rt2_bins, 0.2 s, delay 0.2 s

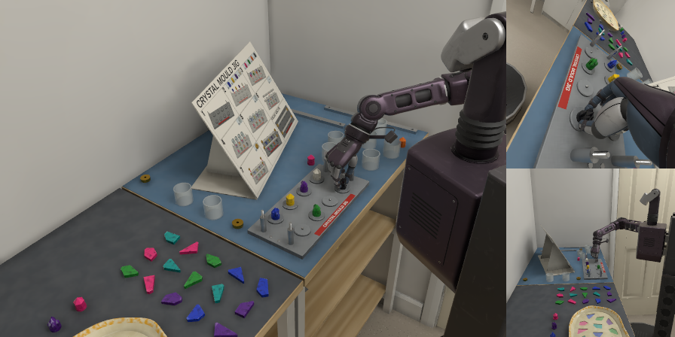R 427 -26 33, 0 0 -100, -17 99 0, 6, tips 12 27 104, 15 53 105, 6 38 53, -8 36 47, -18 35 43. Base. Camera -375 555 759, 76 -32 -57, -42 -90 -6

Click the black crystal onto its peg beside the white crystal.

0 128 128 128 128 128 128 255 128 130 127 129 126 127 128 128 128 128 128 128 128 128 128 128 128 128
